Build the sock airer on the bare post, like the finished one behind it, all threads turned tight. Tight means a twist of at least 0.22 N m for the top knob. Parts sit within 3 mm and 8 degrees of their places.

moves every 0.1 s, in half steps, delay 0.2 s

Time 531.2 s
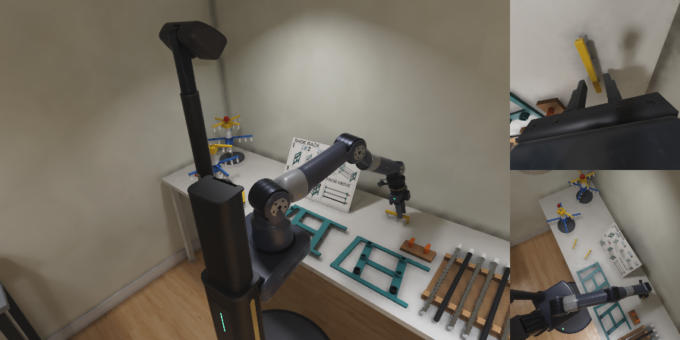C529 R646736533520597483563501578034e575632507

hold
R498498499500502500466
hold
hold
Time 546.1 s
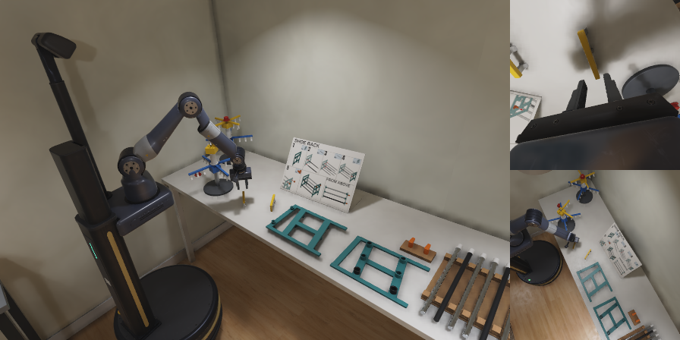C529 R461724602498597526400500494034e419595574

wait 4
R497500501
hold
hold
hold
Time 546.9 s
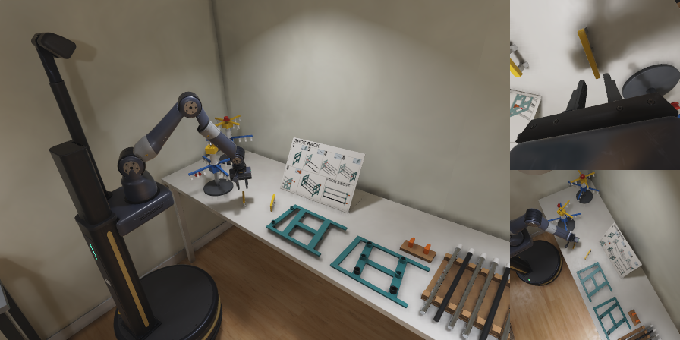C529 R461724602499597526400500494034e419595574

R498514499
R498532499
R498544499
R498546499
R496540499
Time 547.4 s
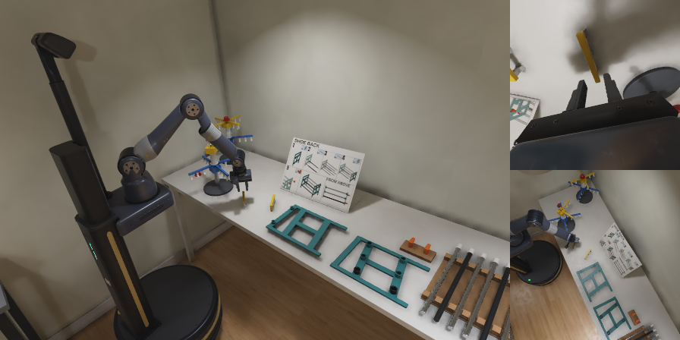C529 R461730602499597526400500494034e422599575

R498532499498498499500
R500518500
R498504499500500500500
R499498497
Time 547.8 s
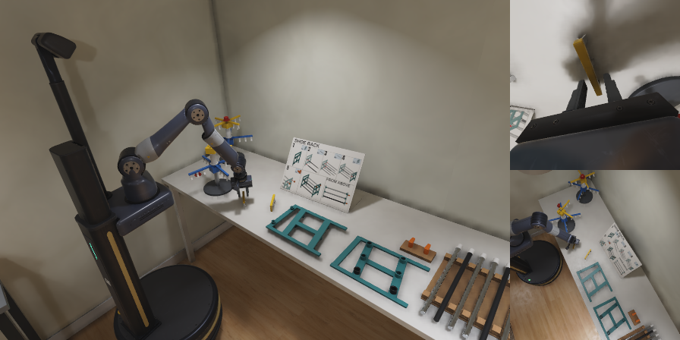C529 R461737602498597525400500493034e425605577

R499498497500500500466
hold
hold
hold
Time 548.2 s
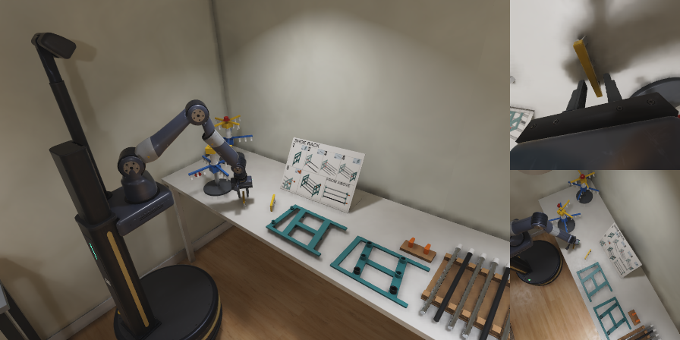C529 R461737602498597525400500493025e425605576

hold
hold
hold
hold
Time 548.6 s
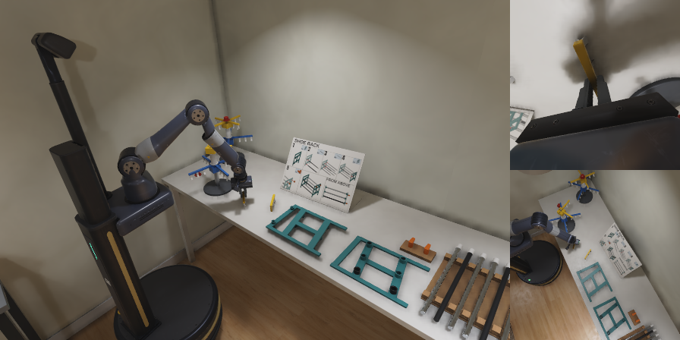C529 R461737602498597525400500493011e425605576

R498474499
R498446499
R496416501500502500500
R492398504
R484390509500502500500
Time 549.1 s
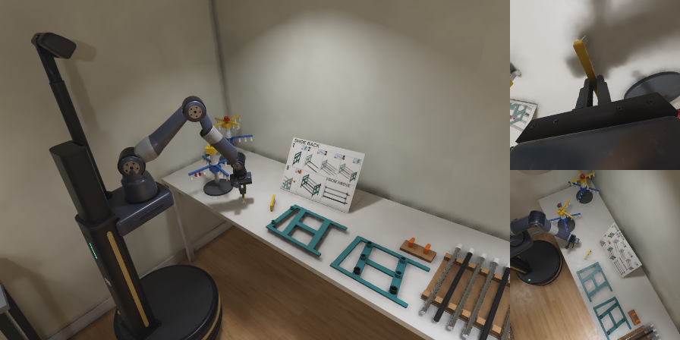C529 R461726602499597525400500494011e420596575

R476390513500504500500
R469394516500506500500
R463394521502506501500
R460398524501506503500
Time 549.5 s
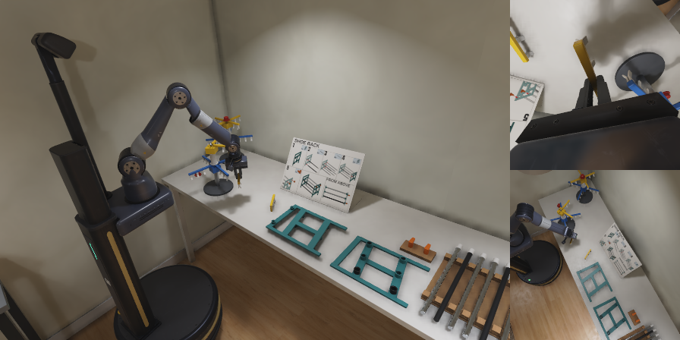C529 R456702605500597525400501497011e406580573

R457400525499508502500
R452404528500508500500
R447408530500508500500
R444410533502510501500
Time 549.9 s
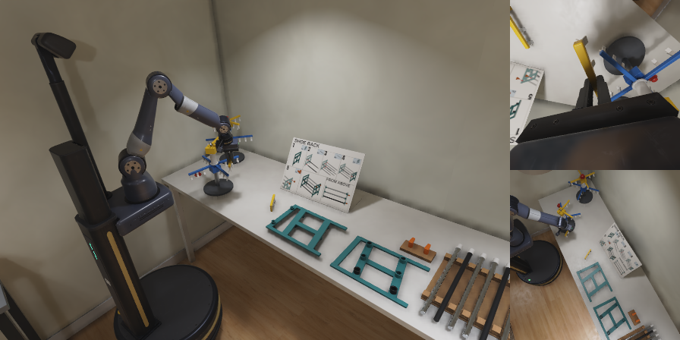C529 R447680610501597525400500503011e388567571

R439414536502512501500
R433420540502512501500
R430436543500512500500
R425472543500514500500
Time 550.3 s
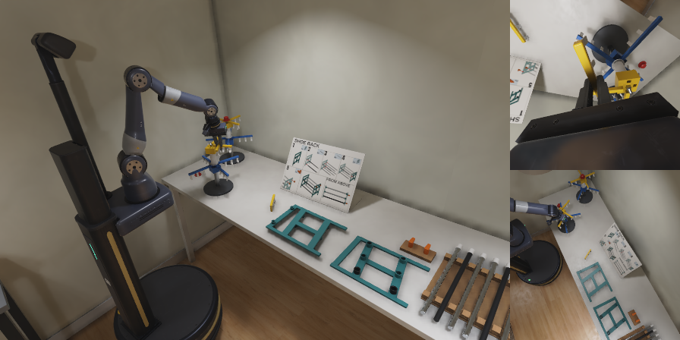C529 R433662619504596526401501512011e370560566

R430510541502512501500
R456534527502508501500
R483542511
R497528501
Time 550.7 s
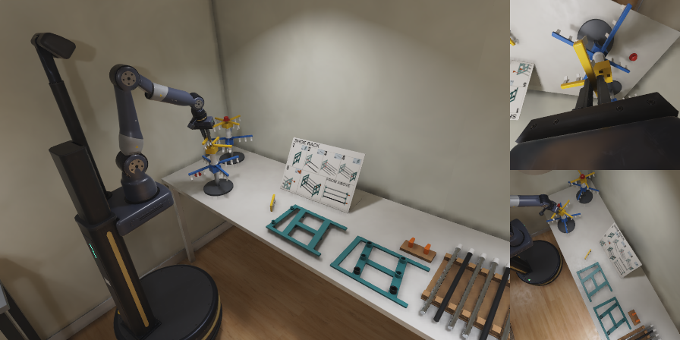C529 R420661627506596526402501520011e363558566

hold
R501498498
hold
hold
hold
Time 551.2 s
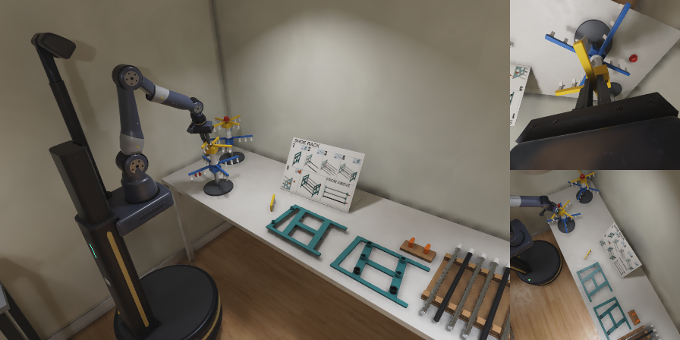C529 R419665627506596526402501520011e364559567

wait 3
R498508499
R496516501501500503500
R497518501
R501518498
R499522497
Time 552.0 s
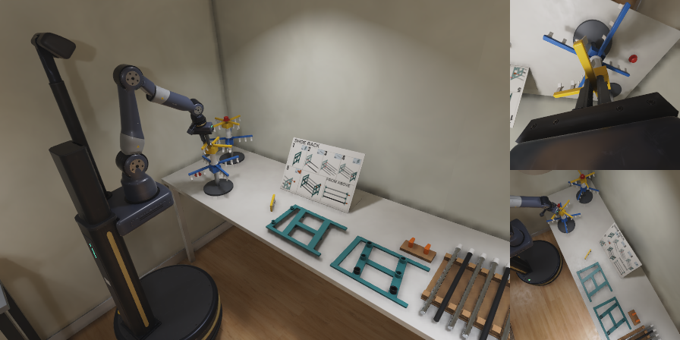C529 R419668628505596526402500520011e365559568

R499526497
R500530500
R500530500
R500518500
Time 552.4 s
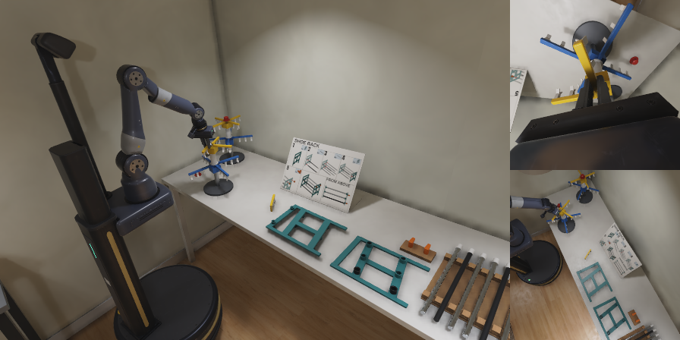C529 R419674627505596526402500520011e368560571

hold
hold
hold
R500500500500500500514
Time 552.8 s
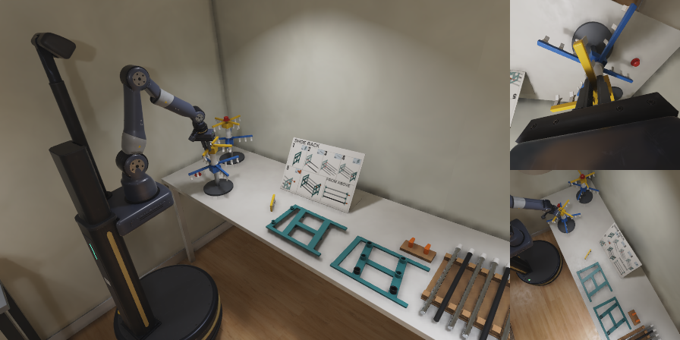C529 R419676627505596526402500520011e370561572

hold
hold
hold
R499494497
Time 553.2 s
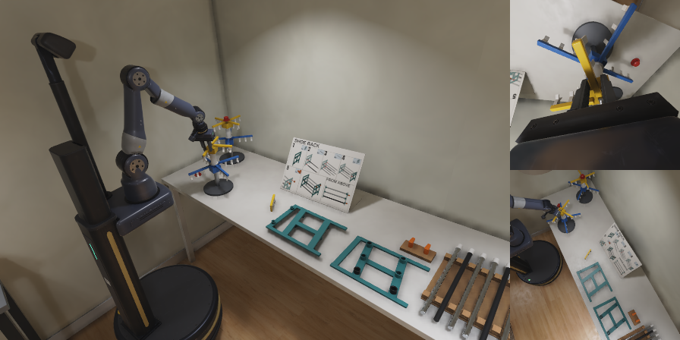C529 R419676628505596526402500520025e370561572

R499474491
R502456484500496500509
R519456471500474500500
R538472458500450500500
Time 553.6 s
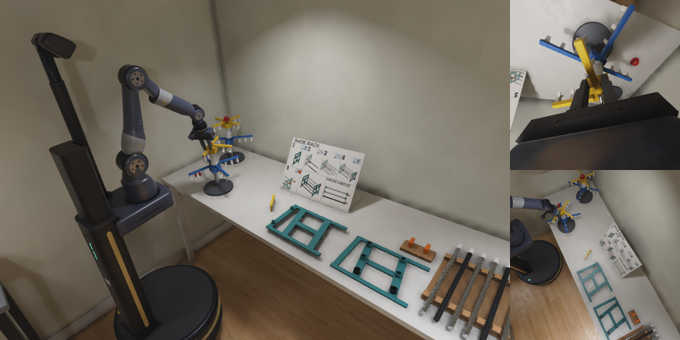C529 R419671626505596526402500519025e367560569

R555502458498436499500
R562532463498428499500
R564546463500424500500
R565546461500422500500
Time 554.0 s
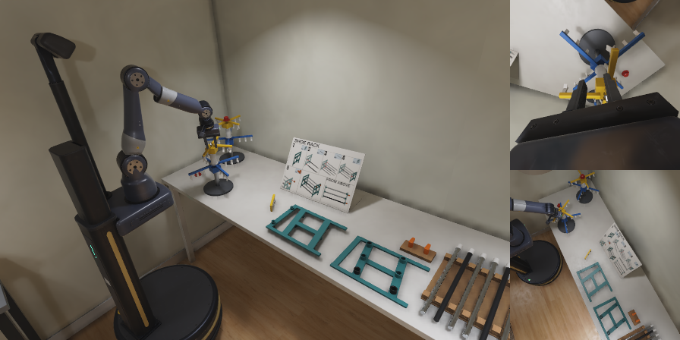C529 R429671618493596525403500474034e376562569

R563544461499424497500
R563544461499424497500
R563544461498424499500
R565544460500424500500
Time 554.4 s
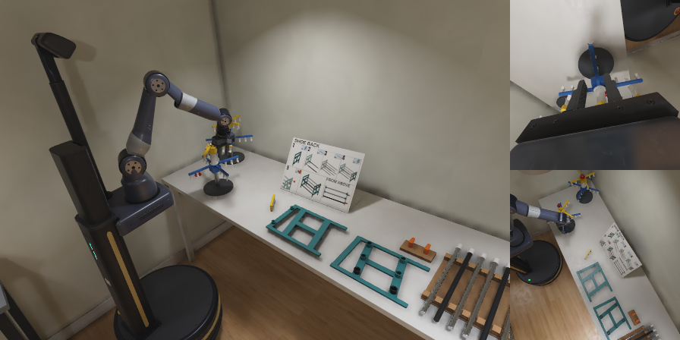C529 R444681609480596517434500425034e394571573

R565544461501424498500
R565544460501424498500
R565544460499424497500
R568544458499422497500
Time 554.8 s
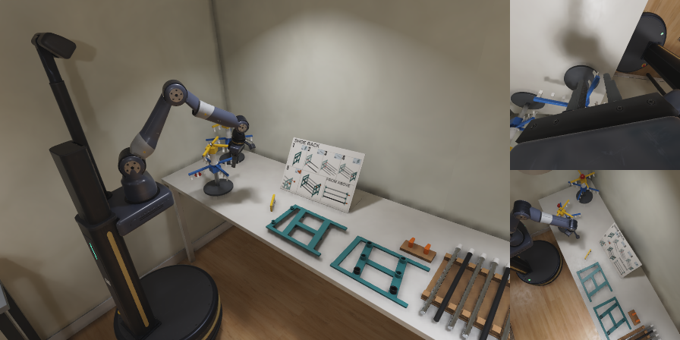C529 R458691600474596504486500401034e409584575

R569544461500424500500
R569544461500424500500
R569542461499424497500
R569542461499424497500
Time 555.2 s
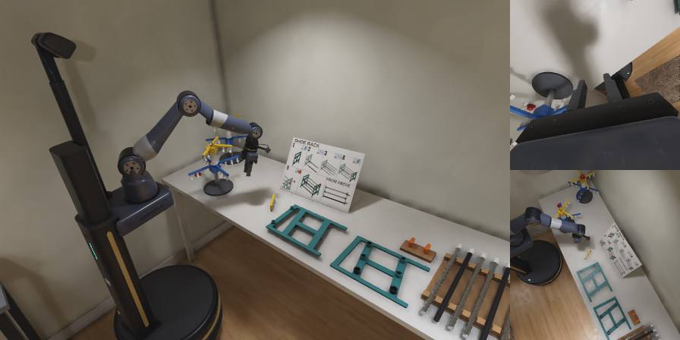C529 R474701591475596489543501410034e421597577

R569544461501424498500
R571544462501424498500
R568548465501428498500
R560554468499434497500
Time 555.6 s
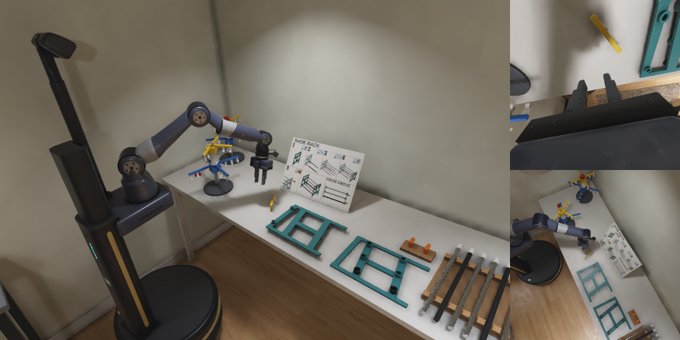C529 R489711583486597478585501448034e428610576

R536554481499458497500
R515546493501482498500
R503526497
hold
